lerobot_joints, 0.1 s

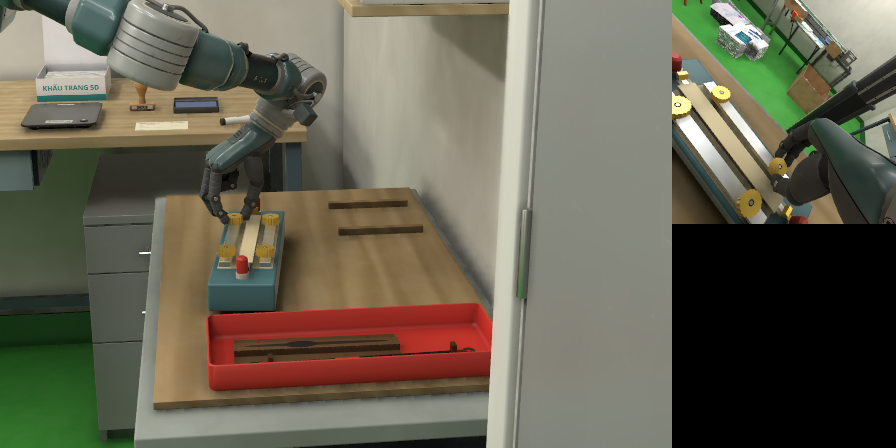R joints 67 32 -92 82 95 -103 -142, 438 -142 81, -1 0 -100, -97 -24 1, 17, tips 15 31 124, 23 64 125, 6 61 125, -10 40 64, -21 39 58. Torso joints 792. Base. Camera 414 -1785 623, 10 94 -32, 99 -11 0
{"j1.pos": 67.1, "j2.pos": 32.4, "j3.pos": -92.3, "j4.pos": 81.5, "j5.pos": 95.5, "j6.pos": -102.9, "j7.pos": -142.5, "grip.pos": 18, "thumb_x.pos": 14.9, "thumb_y.pos": 30.6, "thumb_z.pos": 123.8, "index_x.pos": 23.4, "index_y.pos": 64.3, "index_z.pos": 124.9, "middle_x.pos": 5.7, "middle_y.pos": 61.3, "middle_z.pos": 124.9, "ring_x.pos": -9.8, "ring_y.pos": 40.0, "ring_z.pos": 63.8, "little_x.pos": -21.0, "little_y.pos": 39.3, "little_z.pos": 57.6, "t1.pos": 792.1, "forward.pos": 0.0, "left.pos": 0.0, "turn_left.pos": 0.0}

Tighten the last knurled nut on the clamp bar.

{"j1.pos": 65.5, "j2.pos": 35.3, "j3.pos": -89.4, "j4.pos": 80.6, "j5.pos": 100.5, "j6.pos": -98.2, "j7.pos": -131.4, "grip.pos": 2, "thumb_x.pos": 16.8, "thumb_y.pos": 48.5, "thumb_z.pos": 117.7, "index_x.pos": 21.9, "index_y.pos": 55.0, "index_z.pos": 122.4, "middle_x.pos": 5.3, "middle_y.pos": 50.3, "middle_z.pos": 120.7, "ring_x.pos": -9.8, "ring_y.pos": 40.0, "ring_z.pos": 61.0, "little_x.pos": -20.0, "little_y.pos": 39.3, "little_z.pos": 55.2, "t1.pos": 792.0, "forward.pos": 0.0, "left.pos": 0.0, "turn_left.pos": 0.0}
